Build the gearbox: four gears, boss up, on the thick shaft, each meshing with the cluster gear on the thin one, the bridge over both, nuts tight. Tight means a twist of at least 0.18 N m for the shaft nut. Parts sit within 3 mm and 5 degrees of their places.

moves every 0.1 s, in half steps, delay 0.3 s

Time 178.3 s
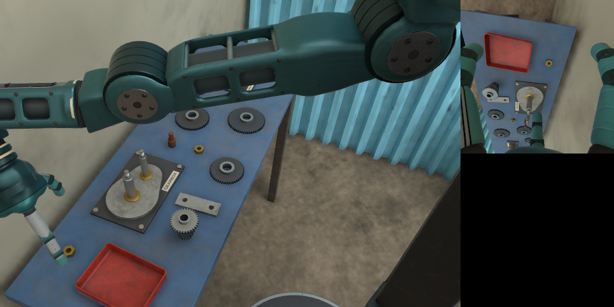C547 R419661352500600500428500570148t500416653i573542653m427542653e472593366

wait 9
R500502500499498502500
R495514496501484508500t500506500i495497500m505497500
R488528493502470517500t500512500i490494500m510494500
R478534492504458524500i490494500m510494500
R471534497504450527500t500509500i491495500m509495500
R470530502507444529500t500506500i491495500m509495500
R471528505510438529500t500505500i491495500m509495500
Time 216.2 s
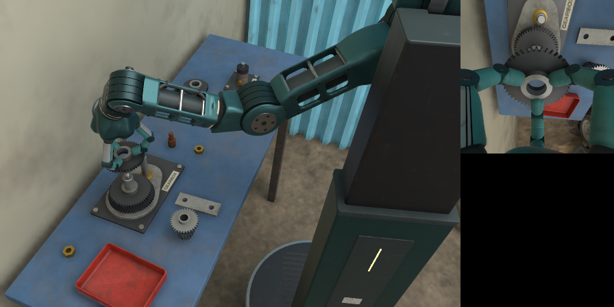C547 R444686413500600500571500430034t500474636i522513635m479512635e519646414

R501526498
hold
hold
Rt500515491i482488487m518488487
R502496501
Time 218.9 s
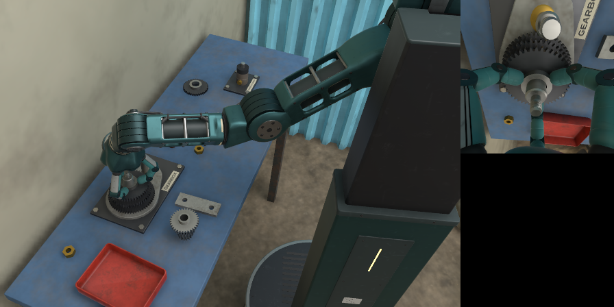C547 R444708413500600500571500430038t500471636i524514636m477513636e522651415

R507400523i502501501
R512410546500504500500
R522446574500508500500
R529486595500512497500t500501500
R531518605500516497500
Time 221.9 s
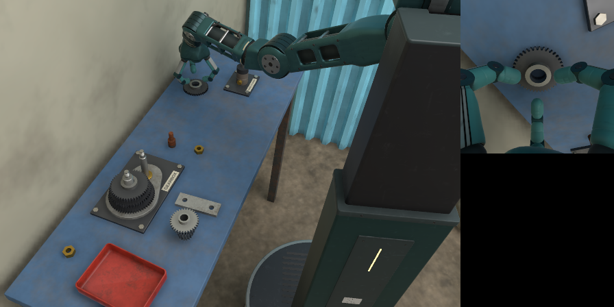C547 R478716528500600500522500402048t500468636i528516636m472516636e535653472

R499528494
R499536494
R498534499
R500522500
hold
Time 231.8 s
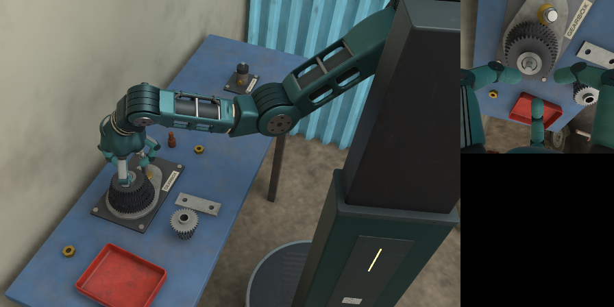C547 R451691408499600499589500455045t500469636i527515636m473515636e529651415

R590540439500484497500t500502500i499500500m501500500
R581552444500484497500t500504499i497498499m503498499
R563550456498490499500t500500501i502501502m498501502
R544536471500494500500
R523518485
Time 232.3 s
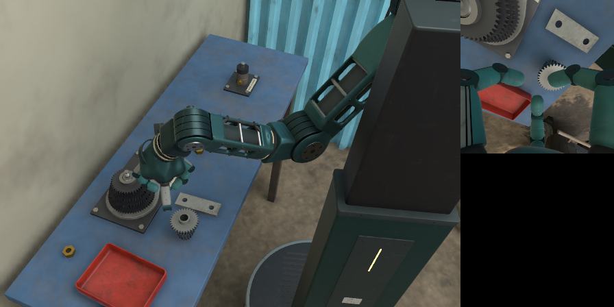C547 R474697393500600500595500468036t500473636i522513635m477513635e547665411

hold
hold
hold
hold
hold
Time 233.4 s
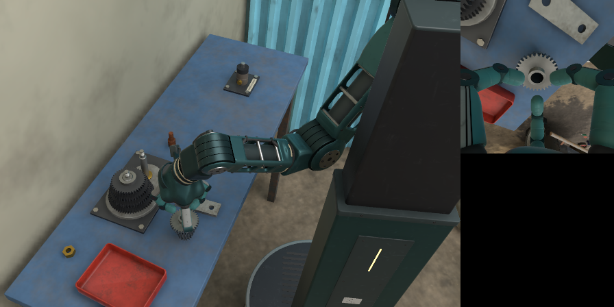C547 R480706388500600500596500471037t500473636i523513636m477513637e553668411

hold
R500500500t500503500i498499500m502499500
Rt500505500i496498500m504498500
Rt500505500
Rt500504500i496498500m504498500
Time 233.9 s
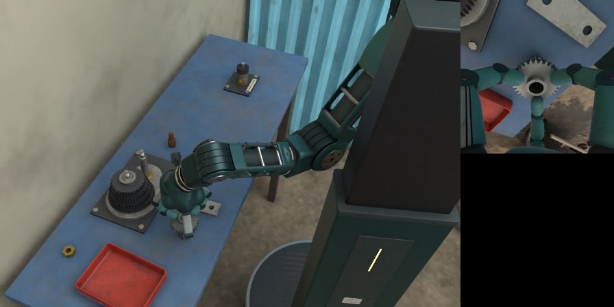C547 R480710388500600500596500471037t500473636i523513636m477513636e554669411

Rt500503500i496498500m504498500
Rt500503500i496498500m504498500
Rt500498500i496498500m504498500
Rt500499500i499500500m501500500
Rt500504497i493496496m507496496
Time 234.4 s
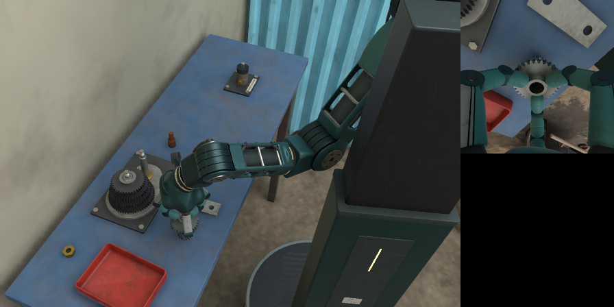C547 R479710388500600500596500471024t500479637i517510636m483510636e554669411

Rt500511494i487492490m513492490
Rt500514491i482490485m518490485
Ri483490487m517490487
Rt500512492
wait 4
R498498499
hold
hold
hold
R497480503
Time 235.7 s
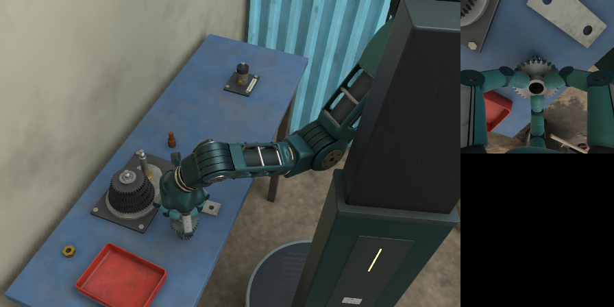C547 R479710388500600500596500471021t500480635i516509636m484509636e554669411

R491460511
R479434527
R471418546
R461412558
R456418565
R452428569
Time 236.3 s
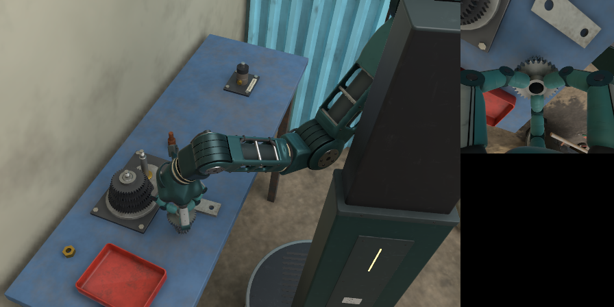C547 R477701392500600500596500471021t500480636i516509636m484509636e549666412

R450434575
R446446580
R444456583
R444470586500502500500
R445482581
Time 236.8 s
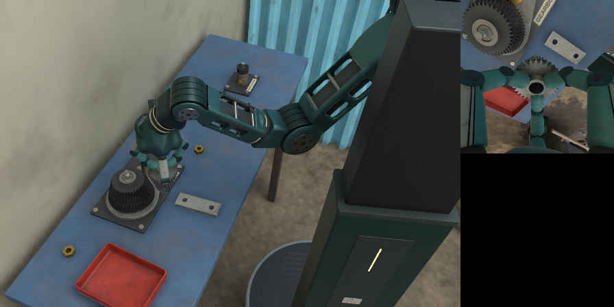C547 R465683409500600500596500471021t500480636i516509636m484509636e536658418

R457498563
R473508540
R491508518
hold
R501496498
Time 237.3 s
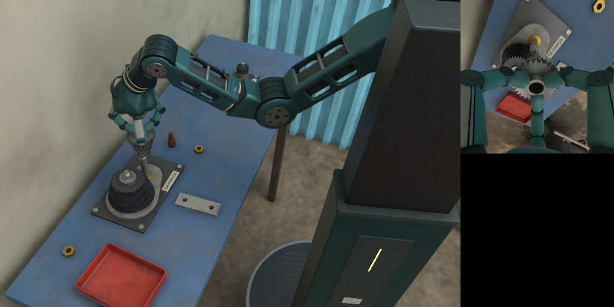C547 R452679428501600500595499470021t500480636i516509636m484509636e527650427

hold
R500496500499498502500
R501496498499492502500
R503498500500488500500
R503504500
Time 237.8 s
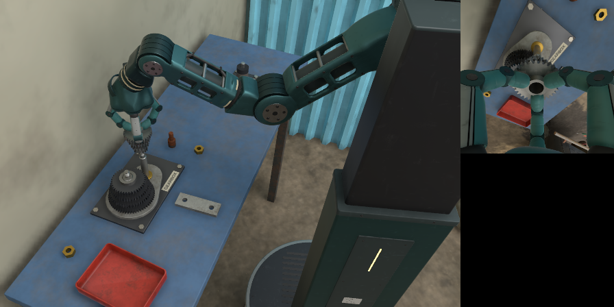C547 R451680430500600500595500470021t500480636i516509636m484509636e527650427

R503514500500496500500i483491486m517491486
R503530500
R503542500
R502552501
R500558500i483492486m517491486
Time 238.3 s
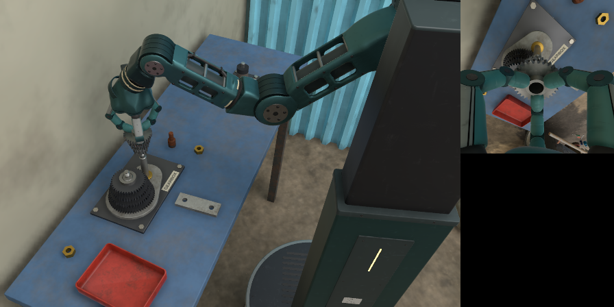C547 R451682430500600500597500476021t500480636i516509636m484509636e529652428

R501562498i483492487m517491486
R501560498i483492487m517491486
R501552498i483492487m517491486
R501538498i483492487m517491486
R501518498i483492487m517491486
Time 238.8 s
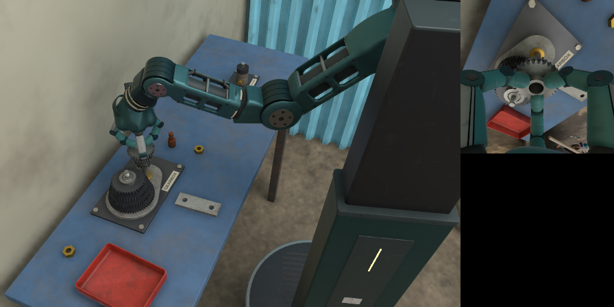C547 R451697430500600500597500476021t500480636i516509636m484509636e532656428

R501506498i483492487m517491486
Ri483492486m517491486
Ri483492486m517491486
R501500498t500509494i487494490m514493490
Rt500503498i495498497m505497497
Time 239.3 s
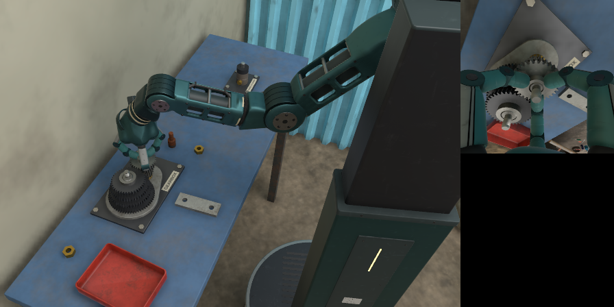C547 R451704430500600500597500476021t500480636i516509636m484509636e533657428

Rt500499500i500500501m500500501
R501498498t500498500i501501500m499501500
R501494498t500498500i502501500m498501500
R501484498t500498499i502501499m498501499
R501466498t500495500i506503499m494503499
R508438496t500494500i506504500m494503500
R519418492500502500500t500499501i503502501m497502501
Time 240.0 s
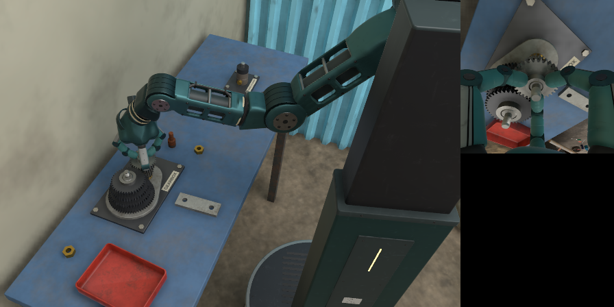C547 R451703430500600499597500476026t500477636i518510636m482510636e533657428

R541432481500514500500t500497501i505503501m495503501
R561466472501526498500t500495501i505503501m494503501
R574506465501532498500i505503500
R573530464500534497500t500499500i501500500m499500500
R568550467500534497500t500497502i504502503m496502503
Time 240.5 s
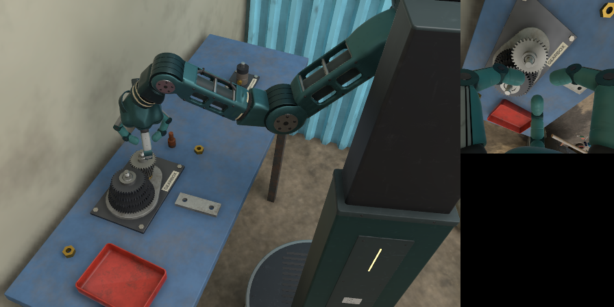C547 R458688426499600500595501468041t500471637i525514637m475514637e535659426

R562560470501534498500
R557568474501534498500t500495506i505503507m494503507
R553570473500534500500t500498503i502501503m498501503
R551570474500532500500t500495507i504503507m496503507
R548570475500530500500
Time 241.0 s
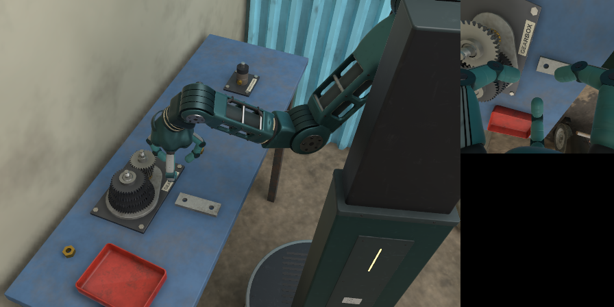C547 R475700418499600500581500441053t500466639i530518640m470518640e549668421

R538556482500520497500t500497504
R526540487
R513520493
R505508497
Rt500498501
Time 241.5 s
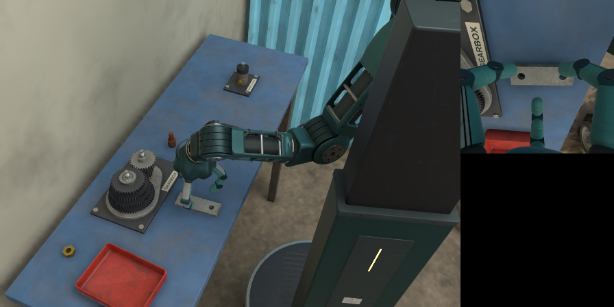C547 R486715413500600500567500426063t500461647i535520647m465520647e559673419

hold
R502502501
R502510501
R502522501
R500528500500502500500
R500526500t500502497i498499496m502499496
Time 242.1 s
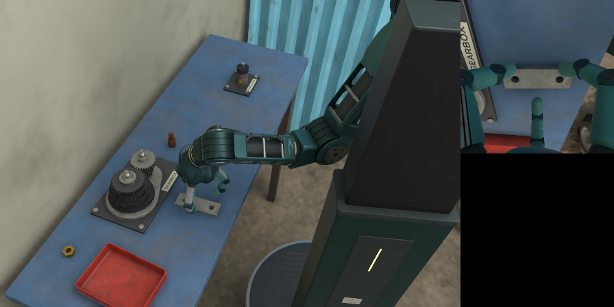C547 R487717412500600500567500426064t500460648i535520647m465520647e560673420

R500518500t500503498i497498499m503498499
R500512500t500508497i492495498m508495498
R500510500t500503496i497498494m503498494
R501512498t500503495m498501500
R503510500500500500500t500500495i504502501
